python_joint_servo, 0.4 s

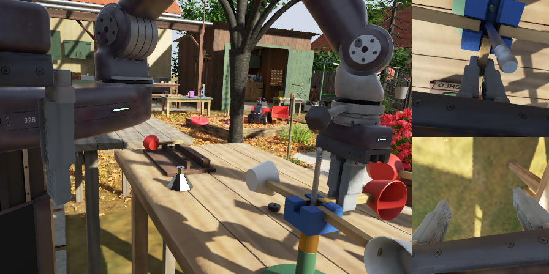R joints 13 1 26 125 0 28 10, 317 -249 262, 0 0 -100, 39 92 0, 94. L joints -4 45 17 80 1 39 53, 518 158 163, -2 -1 -100, -77 64 1, 11. Torso joints 848. Base. Camera 536 -349 349, -45 87 -21, 89 46 5
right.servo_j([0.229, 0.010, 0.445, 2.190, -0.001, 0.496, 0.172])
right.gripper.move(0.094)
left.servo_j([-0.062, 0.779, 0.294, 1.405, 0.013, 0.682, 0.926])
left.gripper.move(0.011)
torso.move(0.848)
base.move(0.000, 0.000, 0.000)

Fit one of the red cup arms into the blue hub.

right.servo_j([0.229, 0.011, 0.445, 2.188, -0.001, 0.497, 0.173])
left.servo_j([-0.062, 0.792, 0.298, 1.398, 0.013, 0.671, 0.926])
left.gripper.move(0.000)
